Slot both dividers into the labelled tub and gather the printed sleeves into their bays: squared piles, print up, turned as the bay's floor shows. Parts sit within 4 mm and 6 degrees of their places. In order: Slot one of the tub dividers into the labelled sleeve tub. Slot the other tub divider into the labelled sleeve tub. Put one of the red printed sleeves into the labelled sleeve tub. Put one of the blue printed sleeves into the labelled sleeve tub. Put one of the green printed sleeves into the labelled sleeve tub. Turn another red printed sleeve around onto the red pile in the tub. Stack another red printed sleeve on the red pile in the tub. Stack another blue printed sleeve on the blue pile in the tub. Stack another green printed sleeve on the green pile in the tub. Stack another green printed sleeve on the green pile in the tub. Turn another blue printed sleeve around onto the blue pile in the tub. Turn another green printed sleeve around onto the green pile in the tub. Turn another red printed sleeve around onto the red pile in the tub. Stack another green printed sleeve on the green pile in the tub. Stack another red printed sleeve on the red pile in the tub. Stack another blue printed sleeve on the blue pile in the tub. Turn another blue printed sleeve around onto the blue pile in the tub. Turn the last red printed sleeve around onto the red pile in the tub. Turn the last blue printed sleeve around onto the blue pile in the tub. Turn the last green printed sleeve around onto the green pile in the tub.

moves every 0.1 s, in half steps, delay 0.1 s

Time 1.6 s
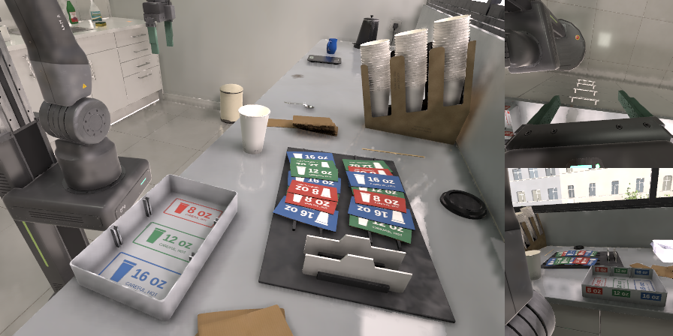C534 R431549496500600500512500599110e387471416

B525543459
B521537465
B517530471
B512522479
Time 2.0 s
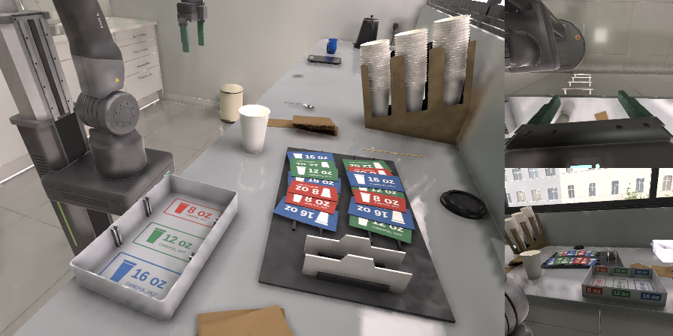C534 R453549505500600500525500597110e400471432

B508514487
R497498497 B503506494
hold
hold
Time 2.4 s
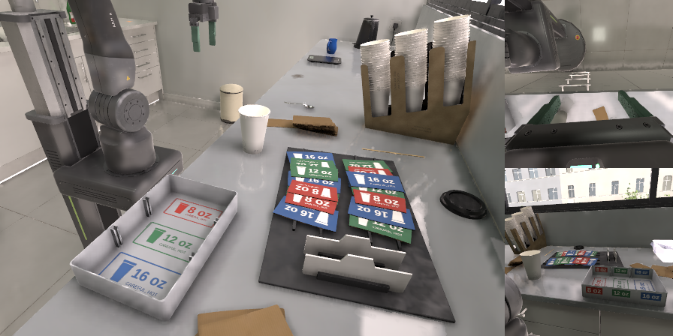C534 R462549508500600500529500596110e405471437

hold
hold
hold
hold
